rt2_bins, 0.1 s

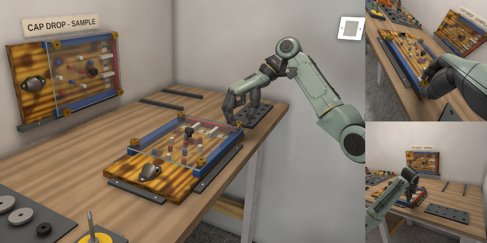R 518 211 75, -5 10 -99, 35 93 8, 20, tips 20 38 149, 31 77 149, 7 76 150, -14 51 67. Base. Camera -285 685 455, 87 -30 -39, -33 -95 0

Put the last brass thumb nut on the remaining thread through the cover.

0 128 128 127 128 128 128 243 128 128 128 128 128 128 128 128 128 128 128 128 128 128 128
